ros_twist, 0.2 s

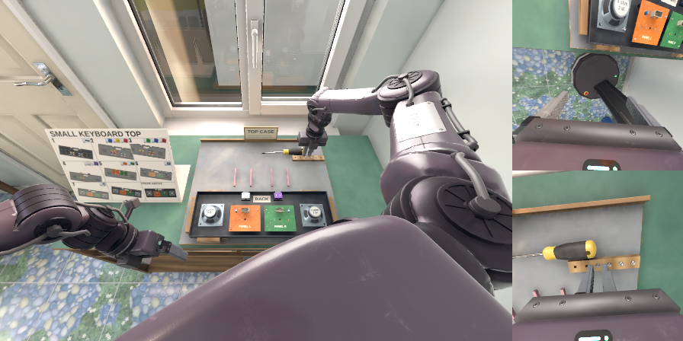R 491 -520 54, 0 1 -100, -50 -87 -1, 14. L 329 122 175, -26 -25 -93, -46 -82 35, 110. Base. Head -30 55. Camera 118 -38 731, 49 -29 -82, -50 -87 0

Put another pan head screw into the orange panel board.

right_twist: {linear: {x: -0.003, y: 0.000, z: -0.037}, angular: {x: -0.03, y: 0.03, z: 0.04}}
right_gripper: {position: 0.014}
left_twist: {linear: {x: 0.000, y: 0.000, z: 0.000}, angular: {x: 0.00, y: 0.00, z: 0.00}}
left_gripper: {position: 0.110}
cmd_vel: {linear: {x: 0.000, y: 0.000}, angular: {z: 0.00}}
head: {pan: 0.00, tilt: 0.00}
